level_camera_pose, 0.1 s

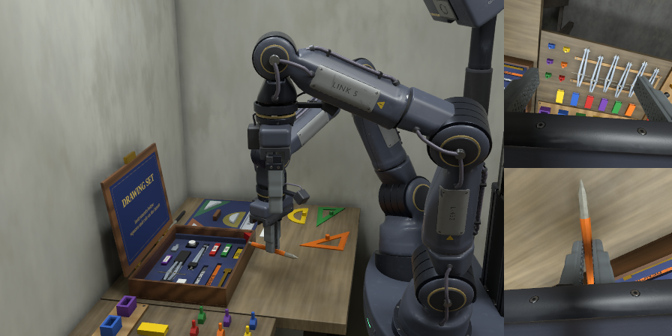R 32 614 1213, 1 100 0, -60 0 -80, 10. L 32 351 890, 0 100 0, -8 0 -100, 110. Base. Camera 695, -1 33 94, 100 3 0
R508653553501600500440500420010 L508588473500600500492500400110 B500500500

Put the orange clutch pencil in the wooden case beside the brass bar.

R498653552501600499417500444006
